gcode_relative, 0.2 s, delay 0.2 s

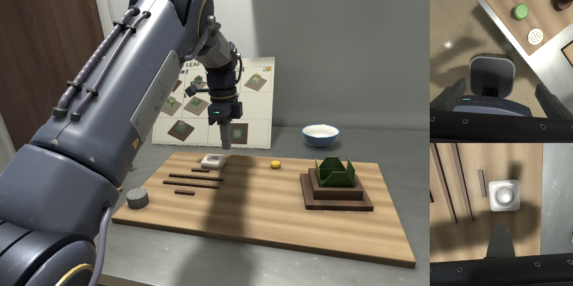R 463 -609 90, -1 1 -100, 71 -70 -1, 0. L 370 -73 251, 0 0 -100, 0 -100 0, 110. Base. Camera -170 -294 403, 84 -37 -40, -44 -89 -9

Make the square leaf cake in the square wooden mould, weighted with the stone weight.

T1 G91 G1 X8.3 Y5.2 Z-1.7 A0.0 B-0.2 C-0.1 S0.0
